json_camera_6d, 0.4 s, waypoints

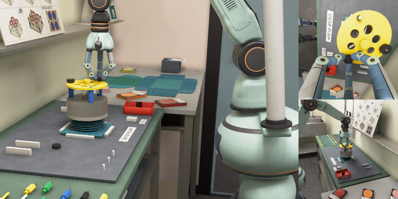R -168 -79 1415, -3 97 25, -90 -14 42, 20, tips 0 -18 146, 15 8 146, -15 11 146. Base. Camera 465, 3 -97 -24
{"arm": {"position": [-0.168, -0.079, 1.415], "rotation": [-0.443, 0.205, -0.872, -0.896, -0.138, 0.423], "gripper": 0.020, "thumb": [0.000, -0.018, 0.146], "index": [0.015, 0.008, 0.146], "middle": [-0.015, 0.011, 0.146]}, "base": [0.000, 0.000, 0.000]}

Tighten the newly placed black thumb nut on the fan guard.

{"arm": {"position": [-0.167, -0.079, 1.416], "rotation": [-0.990, -0.003, -0.144, -0.138, -0.250, 0.958], "gripper": 0.005, "thumb": [0.000, -0.005, 0.141], "index": [-0.002, 0.002, 0.137], "middle": [-0.001, -0.001, 0.137]}, "base": [0.000, 0.000, 0.000]}
